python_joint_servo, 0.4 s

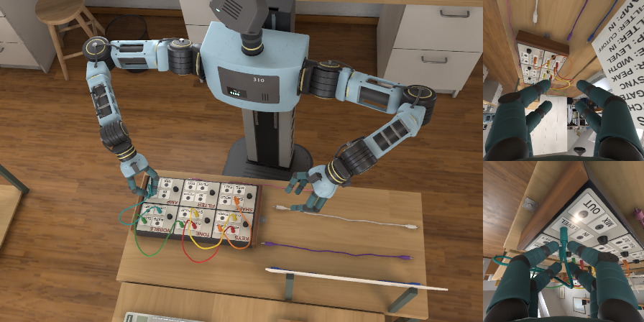R joints 115 84 -119 121 100 -48 -106, 480 -248 97, 41 46 -78, -74 67 1, 11, tips 18 -14 130, 19 13 130, -19 11 130, -19 -10 130. L joints 127 77 -105 109 -55 70 61, 471 229 265, 30 -59 -75, 89 46 0, 36, tips 19 26 131, 19 -26 131, -19 -26 131, -19 26 131. Torso joints 648. Base. Camera 965 296 1383, -45 -19 -87, -26 96 -8
right.servo_j([2.010, 1.464, -2.081, 2.106, 1.751, -0.831, -1.846])
right.gripper.move(0.011)
right.move_thumb(0.018, -0.014, 0.130)
right.move_index(0.019, 0.013, 0.130)
right.move_middle(-0.019, 0.011, 0.130)
right.move_ring(-0.019, -0.010, 0.130)
left.servo_j([2.219, 1.338, -1.836, 1.906, -0.955, 1.224, 1.056])
left.gripper.move(0.036)
left.move_thumb(0.019, 0.026, 0.131)
left.move_index(0.019, -0.026, 0.131)
left.move_middle(-0.019, -0.026, 0.131)
left.move_ring(-0.019, 0.026, 0.131)
torso.move(0.648)
base.move(0.000, 0.000, 0.000)

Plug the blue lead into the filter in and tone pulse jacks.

right.servo_j([2.136, 1.574, -1.905, 2.128, 1.883, -1.115, -1.862])
right.gripper.move(0.047)
right.move_thumb(0.019, -0.031, 0.131)
right.move_index(0.019, 0.032, 0.131)
right.move_middle(-0.019, 0.031, 0.131)
right.move_ring(-0.019, -0.031, 0.131)
left.servo_j([2.220, 1.340, -1.836, 1.908, -0.956, 1.224, 1.057])
left.gripper.move(0.037)
left.move_thumb(0.018, 0.026, 0.131)
left.move_index(0.019, -0.027, 0.131)
